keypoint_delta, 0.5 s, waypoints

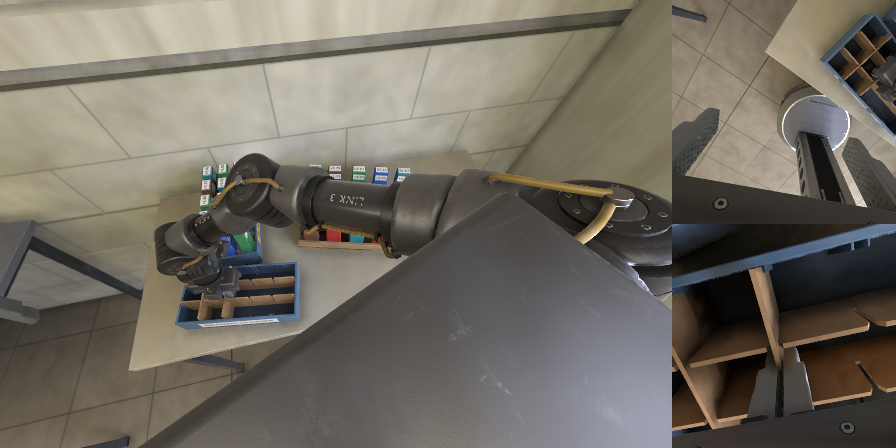R -308 734 236, 0 100 0, 100 0 7, 2. L -488 379 56, 0 100 0, 82 0 57, 110. Base. Head -35 57. Camera 1617, 0 84 54, 100 0 0

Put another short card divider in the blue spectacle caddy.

R500504499482499500521499503 L500500501 B500500500
